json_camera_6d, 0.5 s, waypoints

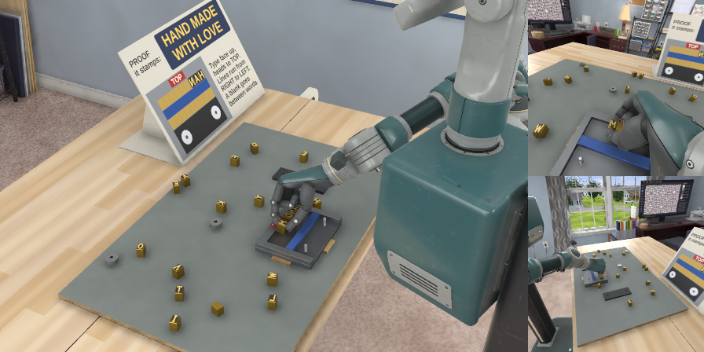R 40 92 1316, -33 93 19, -86 -37 35, 6, tips 16 32 124, 16 61 125, 7 44 65, -10 42 57, -22 41 52. Camera 885, 0 -82 -58
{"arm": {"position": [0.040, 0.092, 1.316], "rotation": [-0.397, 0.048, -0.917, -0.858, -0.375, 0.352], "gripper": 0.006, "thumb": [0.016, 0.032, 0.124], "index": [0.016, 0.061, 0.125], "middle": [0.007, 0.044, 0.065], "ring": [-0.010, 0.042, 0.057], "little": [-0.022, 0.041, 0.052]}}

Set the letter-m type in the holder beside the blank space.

{"arm": {"position": [0.040, 0.092, 1.316], "rotation": [-0.397, 0.048, -0.916, -0.858, -0.375, 0.352], "gripper": 0.010, "thumb": [0.016, 0.029, 0.124], "index": [0.015, 0.064, 0.125], "middle": [0.007, 0.044, 0.065], "ring": [-0.010, 0.042, 0.057], "little": [-0.021, 0.041, 0.052]}}
